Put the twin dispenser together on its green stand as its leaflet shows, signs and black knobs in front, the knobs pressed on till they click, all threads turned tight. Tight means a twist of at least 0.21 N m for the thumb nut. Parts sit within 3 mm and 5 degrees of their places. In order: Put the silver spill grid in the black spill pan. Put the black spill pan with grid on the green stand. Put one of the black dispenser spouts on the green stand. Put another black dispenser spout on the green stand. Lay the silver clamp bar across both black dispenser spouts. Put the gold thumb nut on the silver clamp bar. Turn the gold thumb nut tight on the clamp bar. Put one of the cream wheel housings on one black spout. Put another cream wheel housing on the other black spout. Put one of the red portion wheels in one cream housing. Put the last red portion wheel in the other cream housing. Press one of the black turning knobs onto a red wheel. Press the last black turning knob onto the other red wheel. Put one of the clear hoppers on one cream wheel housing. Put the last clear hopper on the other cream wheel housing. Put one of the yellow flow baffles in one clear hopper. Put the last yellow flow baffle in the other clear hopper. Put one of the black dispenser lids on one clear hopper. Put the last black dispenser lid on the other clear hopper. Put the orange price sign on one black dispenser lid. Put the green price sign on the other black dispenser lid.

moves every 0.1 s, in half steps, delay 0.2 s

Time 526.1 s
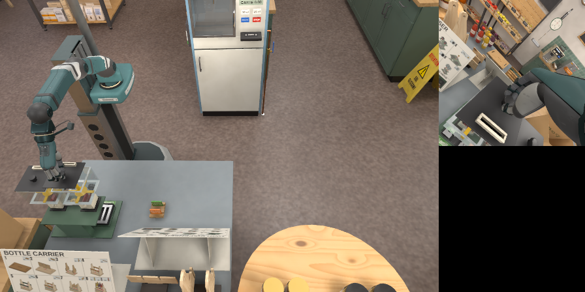C550 R335725408499600499505499400018t515530625i524561626m506564625e327689524

R492524501501502498500
R489544501501504498500
R490538499501504498500
hold
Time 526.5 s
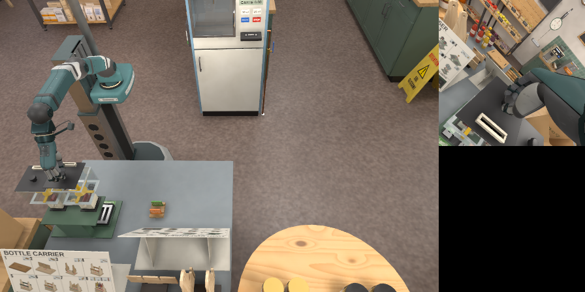C550 R334727408499600499505499400018t515530625i524561626m506564625e327688524

hold
hold
hold
hold
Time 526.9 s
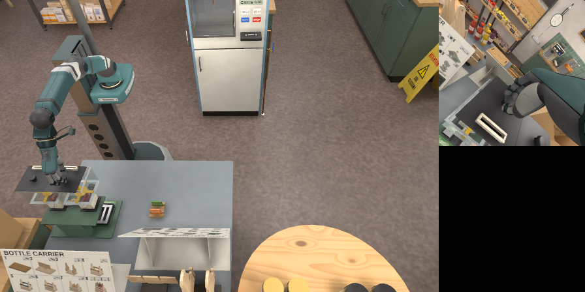C550 R333732407500600500503500400018t515530625i524561626m506564625e326688525

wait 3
R505500507
R509502511501500498500
R512502513
R511502512501500498500
R508502509
R503504505
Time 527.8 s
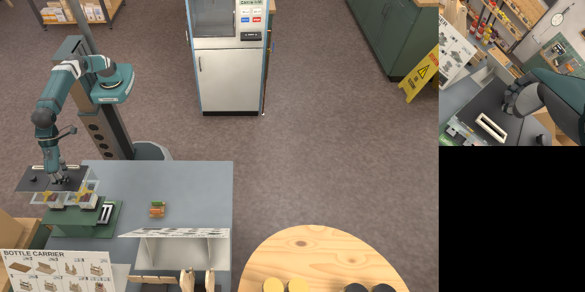C550 R334732409500600501503501400018t515530625i524561626m506564625e327686526

R500506500
R498512499
R498512499
R498510499t503513496m499496499
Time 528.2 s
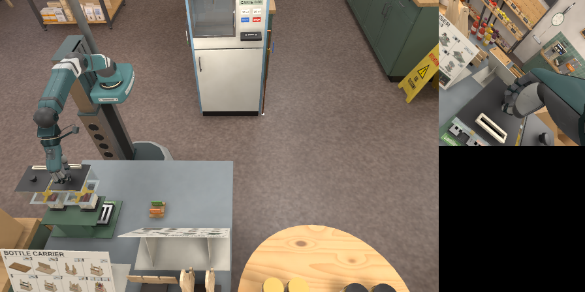C550 R336733410501600501503501400018t515530625i524561626m506564625e327684527

hold
hold
hold
R499500502t502510498i499494498m500497499
